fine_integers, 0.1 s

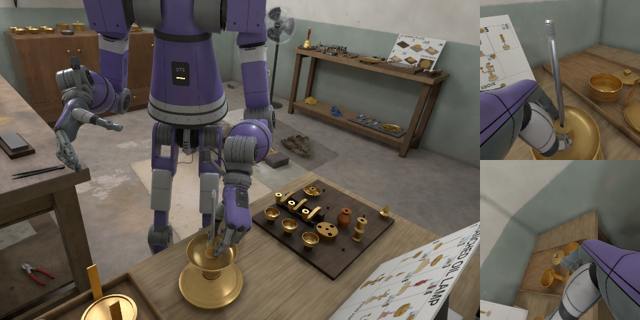R 396 -120 1044, 44 85 -30, 77 -52 -36, 96, tips 15 -12 123, 21 106 124, 4 106 125, -13 107 122. L 494 151 862, 20 -40 -89, -90 -44 -1, 8, tips 17 -32 124, 16 -64 125, 6 -45 63, -10 -43 56. Base. Camera 1003 184 1365, -87 1 -49, -2 100 7
39567,-11969,104366,-19086,-7110,-11113,9600,1497,-1203,12307,2111,10564,12424,396,10632,12533,-1253,10668,12163,49403,15098,86225,24067,-15104,5836,800,1673,-3161,12357,1604,-6438,12538,629,-4483,6286,-995,-4269,5560,0,0,0

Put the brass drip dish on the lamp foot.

39540,-11958,104384,-19081,-7112,-11119,9600,1492,-1200,12307,2112,10562,12425,393,10631,12533,-1256,10666,12164,49234,15091,83172,24091,-15092,5819,0,1777,-4475,11952,1812,-4747,12007,629,-4488,6284,-993,-4273,5553,-23,-14,3
